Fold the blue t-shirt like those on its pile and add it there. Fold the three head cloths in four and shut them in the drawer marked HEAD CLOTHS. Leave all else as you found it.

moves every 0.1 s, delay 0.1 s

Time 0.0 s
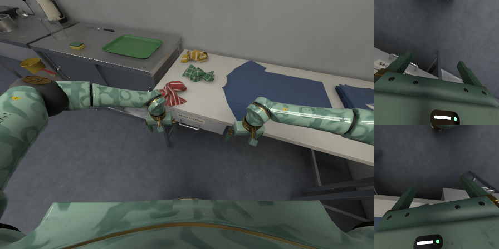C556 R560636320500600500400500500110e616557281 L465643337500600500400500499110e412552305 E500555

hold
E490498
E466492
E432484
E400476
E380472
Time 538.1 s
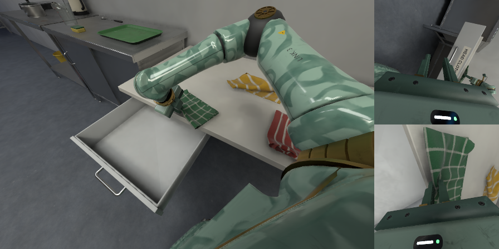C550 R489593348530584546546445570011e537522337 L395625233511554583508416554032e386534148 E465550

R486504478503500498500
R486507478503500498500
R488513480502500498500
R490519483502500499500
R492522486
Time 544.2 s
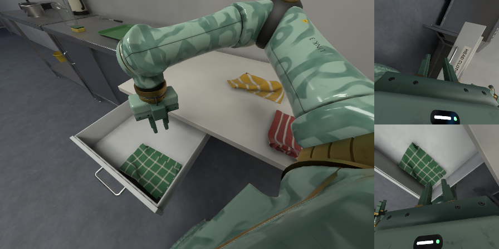C550 R480577314499600500593501536024e551516336 L395624232511554583507416554032e387534148 E465550

R535490521500517499500
R536491520500516499500
R537492520500516499500
R539493520500516499500
R540494520500516499500
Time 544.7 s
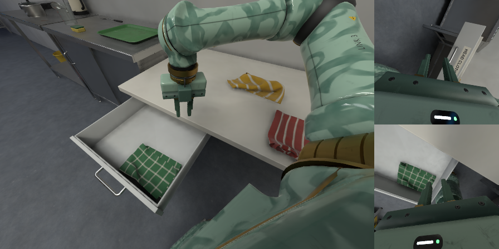C550 R499573325499600500600501507024e573516333 L395624232511554583508416554032e386534148 E465550

R540495519500516499500
R540496519500515499500
R540497519500515499500
R539498518500514499500
R533499515500511499500
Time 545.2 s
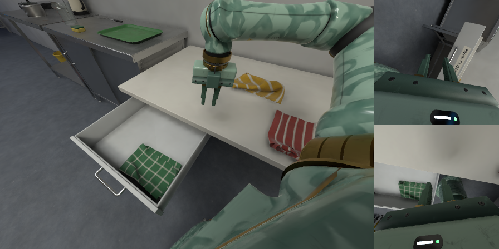C550 R520570335499600500598501479024e593522325 L395624232511554583508416554032e386534148 E465550

R524500510500508499500
R513500505
hold
hold
R500500500500501500500
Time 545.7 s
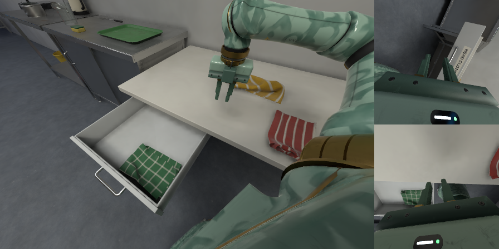C550 R528570338500600500595500469024e598525322 L395624232511554583508416554032e386534148 E465550

hold
R502499500500500500520
R509500502500501500500
R517501503500502500500
R528502504500504499500
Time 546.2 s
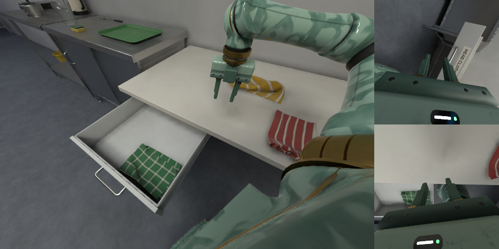C550 R532571339499600500595501467044e601527320 L395624232511554583508416554032e386534148 E465550

R536503503500505499500
R540504502499505499500
R541505501499506498500
R540507498500506498500
R540508496500506498500
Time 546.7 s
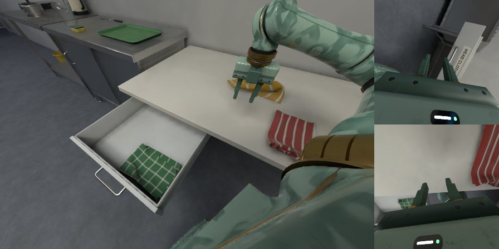C550 R552573340501600499591499458044e613539308 L395624232511554583508416554032e386534147 E465550

R540509494499506499500
R539509493499506498500e518514470
R538510491499505498500e517508468
R537511487499505497500e517504466
R536513484499505497500e515504464
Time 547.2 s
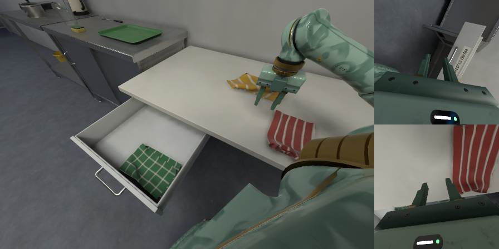C550 R572579336503600497586496449044e622547291 L395625233511554583508416554032e386534148 E465550

R533513484500505498500e513502463 Le500500501
R526511485500504499500e509499469
R519509488499502498500e507497476
R510505494
R503501498
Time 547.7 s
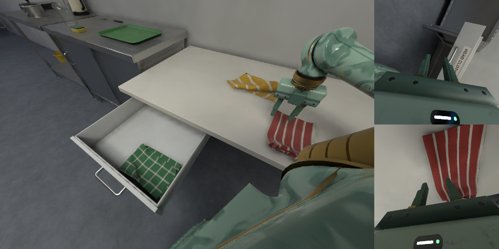C550 R584584329506600496583493444044e626546277 L395624232511554583507416554032e386534148 E465550

hold
hold
R500505499
R500510499
R501515498e502502493
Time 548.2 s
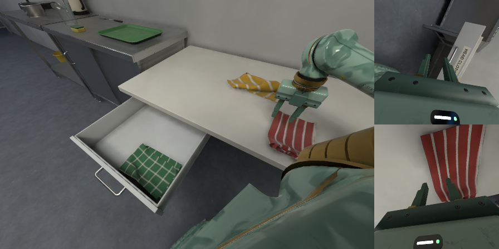C550 R584586328506600496583493445044e626547277 L395624232511554583508416554032e386534148 E465550

R501519498
R501517498500501500500
R500512499
R500506499
hold
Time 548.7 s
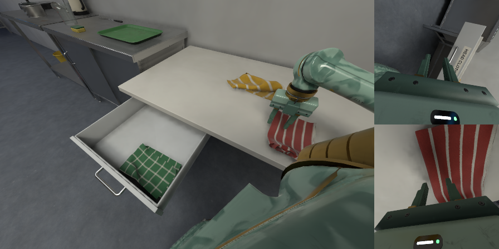C550 R584594328506600496582493444044e626549275 L395625233511554583508416554032e386534148 E465550

hold
hold
R501502500
R501507500
R500510500
R500509500
